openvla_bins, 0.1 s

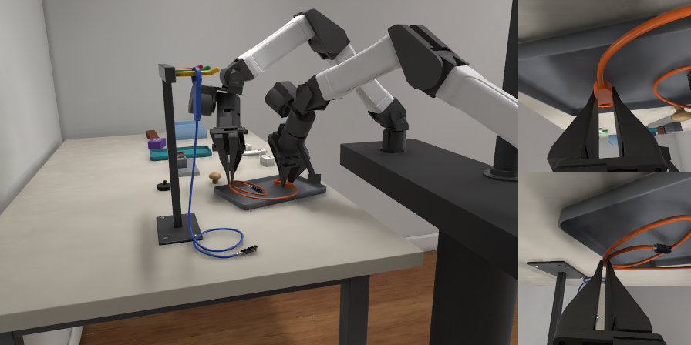R -68 15 1040, 2 90 -44, 100 -4 -4, 4. L 67 24 1085, -22 62 75, -92 13 -38, 16. Camera 331, -3 -96 -26

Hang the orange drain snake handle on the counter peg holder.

127 128 128 128 128 128 6 129 127 126 128 127 128 44
